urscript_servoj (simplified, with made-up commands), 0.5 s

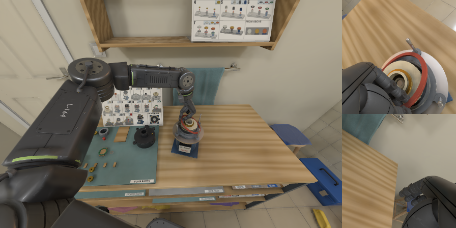R joints 26 108 -4 119 99 -68 29, 419 -385 383, 0 0 -100, 100 0 0, 81, tips 13 -10 103, 18 89 104, 3 90 105, -11 90 102, -24 88 86. L joints 107 26 -111 84 111 -70 -19, 532 95 221, -17 42 -89, -28 84 46, 3, tips 12 -29 105, 20 -44 106, 6 -46 106, -8 -36 48, -18 -34 44. Torso joints 715. Base. Head 18 42. Camera 133 24 612, 71 23 -67, 31 -95 0
right: servoj([0.4560, 1.8833, -0.0688, 2.0842, 1.7215, -1.1930, 0.5032])
right: rq_move(0)
right: set_thumb([0.013, -0.010, 0.103])
right: set_index([0.018, 0.089, 0.104])
right: set_middle([0.003, 0.090, 0.105])
right: set_ring([-0.011, 0.090, 0.102])
right: set_little([-0.024, 0.088, 0.086])
left: servoj([1.8667, 0.4563, -1.9320, 1.4587, 1.9419, -1.2239, -0.3303])
left: rq_move(246)
left: set_thumb([0.012, -0.029, 0.105])
left: set_index([0.020, -0.044, 0.106])
left: set_middle([0.006, -0.046, 0.106])
left: set_ring([-0.008, -0.036, 0.048])
left: set_little([-0.018, -0.034, 0.044])
set_torso([0.715])
set_base([0.000, 0.000, 0.0000])
set_head([0.3131, 0.7314])

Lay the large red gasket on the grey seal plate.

right: servoj([0.4547, 1.8831, -0.0680, 2.0838, 1.7214, -1.1927, 0.5031])
left: servoj([1.8585, 0.4572, -1.9333, 1.4572, 1.9361, -1.2178, -0.3323])
left: rq_move(255)
left: set_thumb([0.015, -0.042, 0.102])
left: set_index([0.019, -0.040, 0.104])
left: set_middle([0.005, -0.042, 0.103])
left: set_ring([-0.008, -0.035, 0.049])
left: set_little([-0.018, -0.035, 0.044])
set_base([0.000, 0.000, -0.0003])
